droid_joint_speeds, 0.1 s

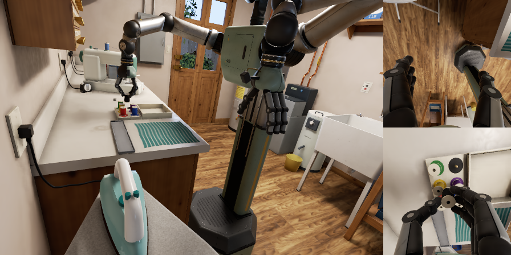R joints 106 28 -119 79 -72 18 -39, 622 -223 118, 1 0 -100, -100 3 -1, 24, tips 0 -19 144, 23 14 145, 0 22 147, -23 15 145. L joints 6 125 -8 130 -65 25 -138, 349 439 221, 0 0 -100, 0 -100 0, 126, tips 0 76 145, 23 -74 147, 0 -74 147, -23 -74 147. Torso joints 821. Base. Camera 771 838 391, -43 -82 -38, -90 42 12

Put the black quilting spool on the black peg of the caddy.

[0.09, 0.46, -0.05, 0.40, -0.01, -0.14, -0.16, 0.93, 0.000, 0.000, 0.000, 0.000, 0.000, 0.000, 0.000, 0.000, 0.000, 0.000, 0.000, 0.000, 0.00, 0.00, -0.01, -0.01, 0.00, 0.00, -0.01, 0.00, 0.000, 0.000, 0.000, 0.000, 0.000, 0.000, 0.000, 0.000, 0.000, 0.000, 0.000, 0.000, 0.000, 0.000, 0.000, 0.00]
